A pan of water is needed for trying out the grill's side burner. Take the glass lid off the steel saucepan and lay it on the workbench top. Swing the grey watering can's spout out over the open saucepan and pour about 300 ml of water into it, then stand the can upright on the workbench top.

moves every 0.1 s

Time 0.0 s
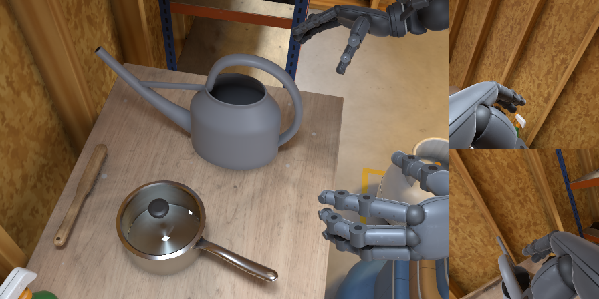C554 R550657425429549450440495580096t517487622i529606624m506607625r482607621e619672495 L542609320441543569579513560096t517513622i529394624m506393625r482393621e592651251

R501499500 L502499500
hold
Lr501511502
L501498501r504542495
Lr505563468
Lr504552450
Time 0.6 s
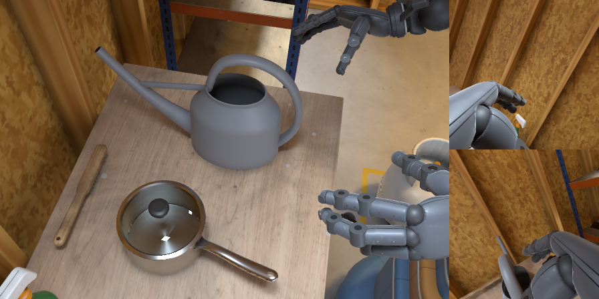C554 R550657425429549450440495580096t517487622i529606624m506607625r482607621e618672495 L542609320441543569579513560096t517513622i529394624m506393625r486436615e591651251

Lr501525456
hold
Lr500501493
Lr500500495
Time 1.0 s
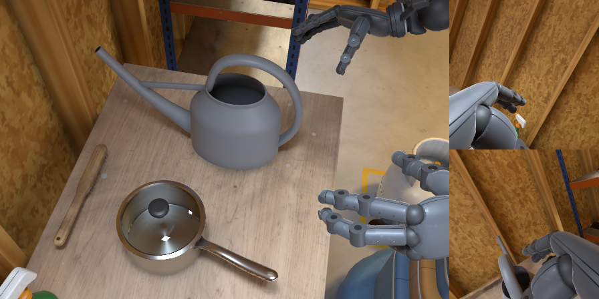C554 R550657425429549450440495580096t517487622i529606624m506607625r482607621e619672495 L542609320441543569579513560096t517513622i529394624m506393625r487461571e591651251

Rt507504501i500503499m500501500 Lr500499496
Rt537526501i501512494m500509498r500504499
Rt558556488i503527483m500525493r499513495
Rt551582468i504532476m500533487r497528485
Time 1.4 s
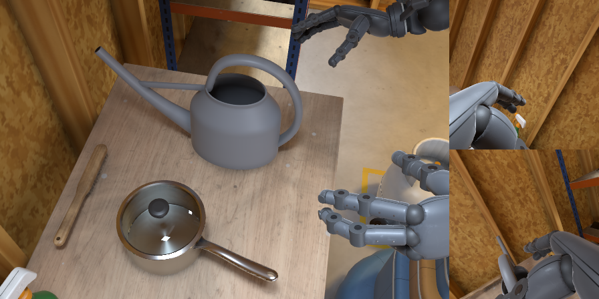C554 R550657425429549450440495580091t553510623i530616619m506618623r482612620e619672495 L542609320441543569579513560096t517513622i529394624m506393625r487460567e591651251

Rt512589454i503524481m500530484r497530480
Rt484566462m500521484
Rt480532481i501506494m500509492r499509492
Rt488509496i500502497r500502498
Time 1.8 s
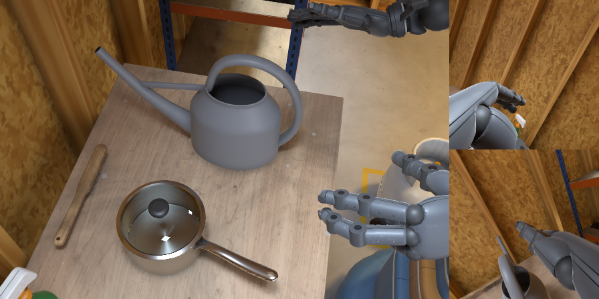C554 R550657425429549450440495580029t565599576i533638602m506650605r478641600e619672495 L542609320441543569579513560096t517513622i529394624m506393625r487460567e591651251

Rt499500500i498484508m500489508r500496504
Rt501499501i496459512m500465515r502477513
Rt502498502i495449503m500448508r504454512
Rt502498502i496460494m500452500r505450503
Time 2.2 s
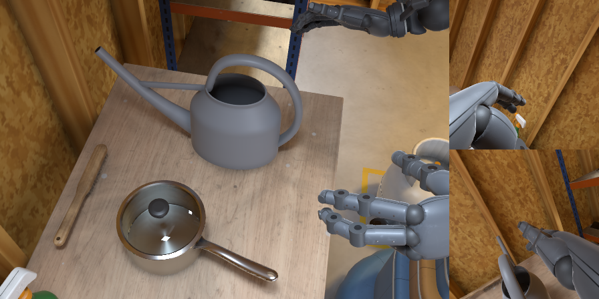C554 R550657425429549450440495580000t565598577i529601612m506615619r481617613e619672495 L542609320441543569579513560096t517513622i529394624m506393625r487460567e591651251

Rt502497502m500469492r503463494
Rt501498502
Ri500499499r501493496
hold
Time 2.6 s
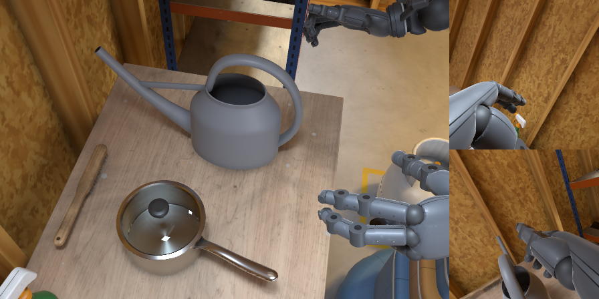C554 R550657425429549450440495580000t567595579i527581605m506585611r484581607e619672495 L542609320441543569579513560096t517513622i529394624m506393625r487460567e591651251

L500501501
Rr500499499 L497505503t500499500
L491510506499500499500i500501500m500501500
L486515509498500497500t500498501
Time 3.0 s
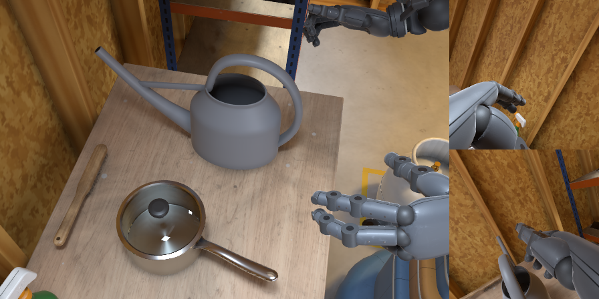C554 R550657425429549450440495580000t567595580i527581605m506585611r484579606e619672495 L540612321442544568579512560096t517513622i529394624m506393625r487460567e591652251

L481522512498500497500m500502500
L476527515497500497500t500498501i500501501m500502500
L473531516497499496500m500502500
L471533517497499495500t500498501i500503501m500501500
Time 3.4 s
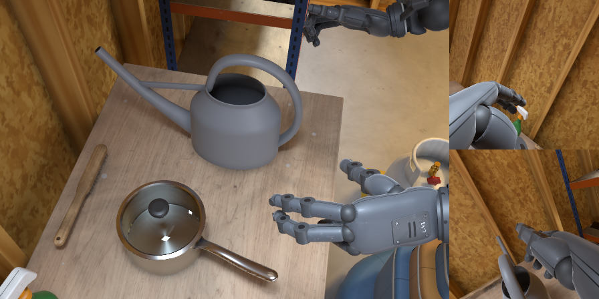C554 R550657425429549450440495580000t567595580i527581605m506585611r484579605e619672495 L529624327444550566580510560096t517510623i529396624m506395625r487460567e587657255

L470535518497500495500i500502501m500502500
L470535518497500496500m500501500e488511512
L470534518497499496500t500498500i500502500
L470534517497499496500t500492502i500505501m500503501r500500498
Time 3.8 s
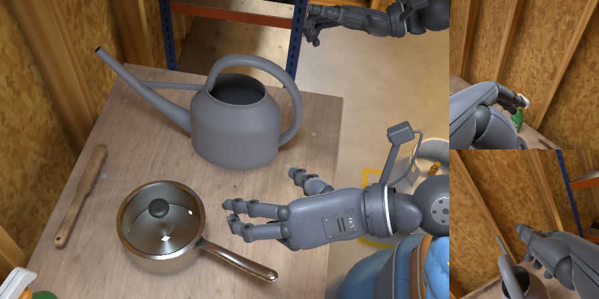C554 R550657425429549450440495580000t567595580i527581605m506585611r484579605e618672495 L515640335447557563580507560094t517508623i529398625m506397625r487460567e581662260

L469535518496500495500t500497501i500501500m500503500r500500499
L469534518497500495500t500491502i500504501m500506500r500500498
L470534518497499496500t500501499i500500499m500501499r500500501
L470535517497499496500t500498500i500501500m500501500
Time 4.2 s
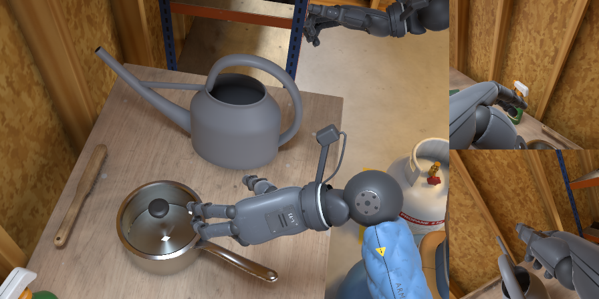C554 R550657425429549450440495580000t567595580i527581605m506585611r484579605e618672495 L501656343452564560580505560082t517501625i528403626m506402625r487460565e575667269

L470534517497500496500t500491501i500505501m500505501r500500499e488508521
L470534517497500496500t499500500i500501500m500502500r500500501
L471532517497499496500t500494500i500504500m500505500r500500499
L472532517497499496500t500506498i500498499m500500499r500500501
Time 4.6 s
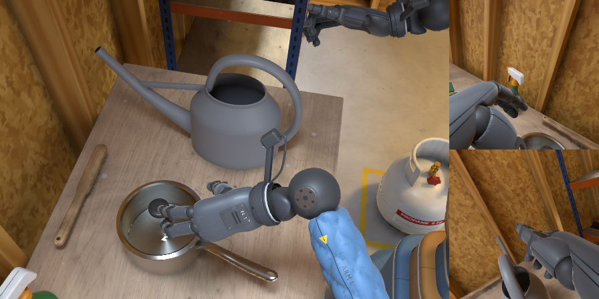C554 R550657425429549450440495580000t567595580i527581605m506585611r484579605e619672495 L488672351456570557580502560077t517498625i528405625m506404625r487460566e570671279

L475528514497499497500t500503499m500502500
L480522511498499497500t500495500i500503500m500504500r500500498
L486515508498500498500t500502499i500501499m500499500r500500501
L491510506499500499500r500500501
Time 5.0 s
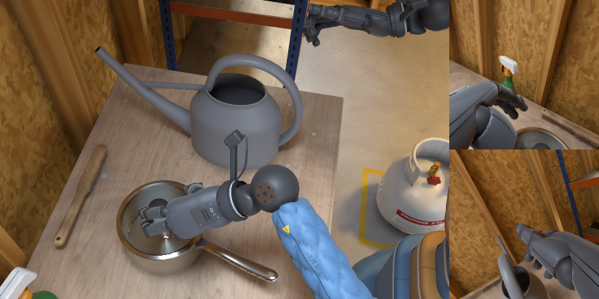C554 R550657425429549450440495580000t567595580i527581605m506585611r484579605e619672495 L478683356459574554580500560074t517497624i528407625m506407625r487460565e567674288

L495505503t500505499i500498500
hold
hold
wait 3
L502498499
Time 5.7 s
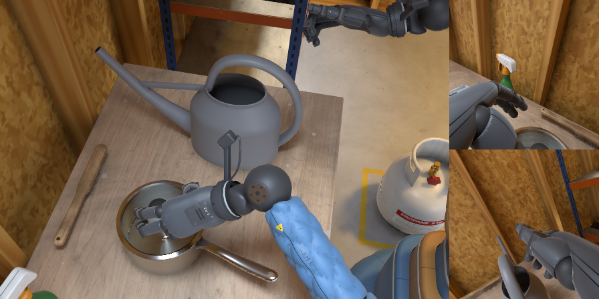C554 R550657425429549450440495580000t567595580i527581605m506585611r484579605e619672495 L477685357459574553580500560081t517502623i528405625m506404624r487460567e566674290

L502497499
hold
hold
hold
L501502502t500499500i500501500m500501500
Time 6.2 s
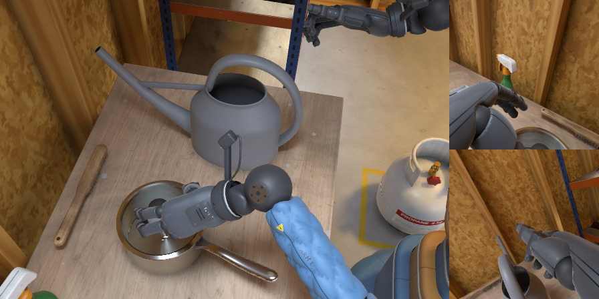C554 R550657425429549450440495580000t567595580i527581605m506585611r484579605e619672495 L477685357459574553580500560081t517502623i528405625m506404624r487460567e566674290

L499507504t500496500i500502500m500503500
L497514506i500504500m500504500
L496518508t500494501i500502500e498505509
L496522510t500482501i499508501m500509500r500500498
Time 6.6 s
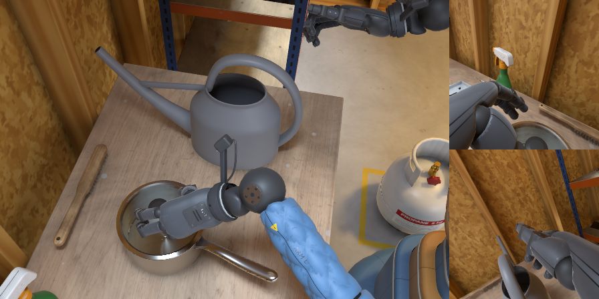C554 R550658425429549450440495580000t567595580i527581605m506585611r484579605e619672495 L475692360459574553580500560072t517496624i528408625m506408624r487460567e566676292

L495522510t500495500i500503500m500504500r500501500
L496520509i500503499m500504500r500500501
L497516507t500504499i500501499m500502500r500500501
L497512505t500501500i500499500m500501500
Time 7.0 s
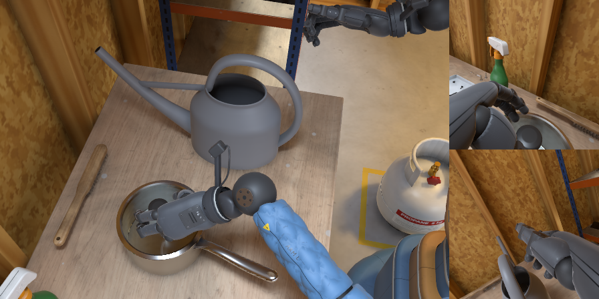C554 R550657425429549450440495580000t567595580i527581605m506585611r484579605e618672495 L473701363459574553580500560062t517492624i527412625m506414624r487460567e566680296

L498508504t500493500i500502501m500504500r500500498
L500503502t500501500i500503500m500501500r500499500
L501500500t500501500r500500501
Lm500499500r500500501
Lt500498500i500502500m500503500
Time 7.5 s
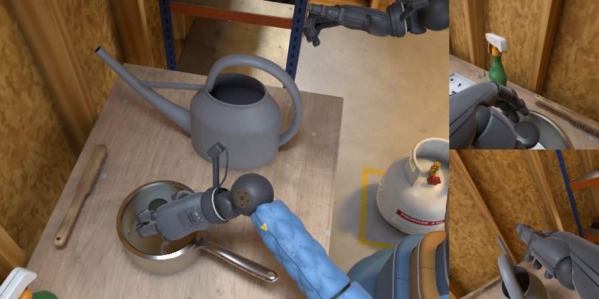C554 R550657425429549450440495580000t567595580i527581605m506585611r484579605e618672495 L472703364459574553580500560059t517491624i527415625m506415624r487460567e566681298

Lt500496500i500505500m500505500
Lt500496500
Lt500496500i500505500m500505500
Lt500496500i500505500m500505500
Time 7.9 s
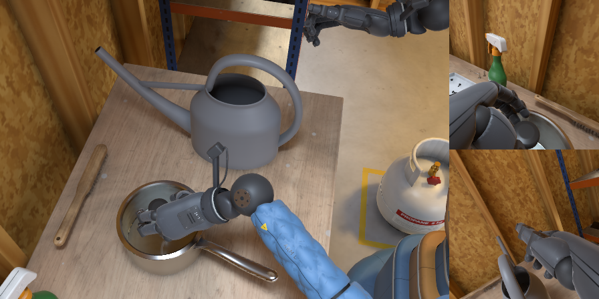C554 R550657425429549450440495580000t567595580i527581605m506585611r484579605e619672495 L472703364459574553580500560051t517487624i527420625m506420625r487460567e566681298

Lt500496500i500505500m500505500
Lt500496500i500505500m500505500
Lt500496500i500505500m500505500
Lt500496500i500505500m500505500
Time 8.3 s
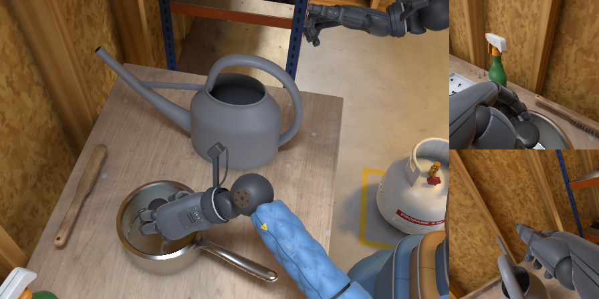C554 R550657425429549450440495580000t567595580i527581605m506585611r484579605e619672495 L472703364459574553580500560040t517482624i526426625m506427625r487460567e566681298

Lt500496500i500505500m500505500
Lt500496500i500505500m500499500
Lt500493499i500503499m500503499r500500499
Lt501479495i499510498m500510497r500500497
Lt503468489i499516495m500516494
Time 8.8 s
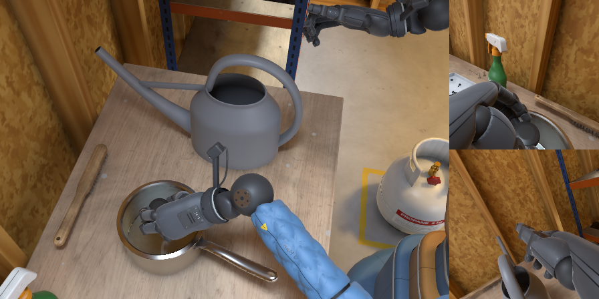C554 R550657425429549450440495580000t567595580i527581605m506585611r484579605e619672495 L472703364459574553580500560032t516478623i526429625m506430624r487460565e566681298

L502497500t503469490r500500497
L502493499t504469490i499518495m500517494r500500497
L501486499r500500497
L501478500t505466488i498519495m500518493r500500497
